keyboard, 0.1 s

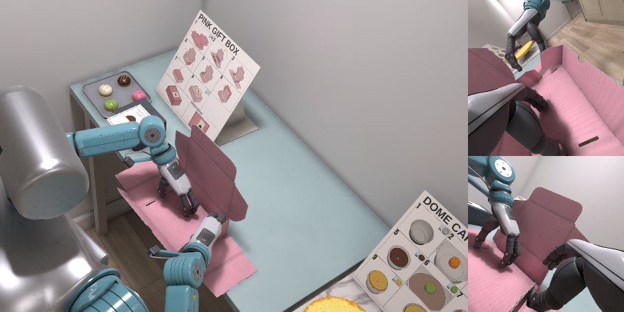R 75 1247 853, 7 85 52, 51 -48 72, 62, tips 15 9 125, 21 86 125, 4 86 125. L -9 1302 981, -1 100 1, -79 -1 62, 75, tips 15 -2 125, 21 -92 125, 4 -92 125. Base. Camera 1319, 9 74 67, 99 -11 0

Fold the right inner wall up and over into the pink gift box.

R> f3 s14 i1 e6 l2 z13 L> z2 middle 0 1 1
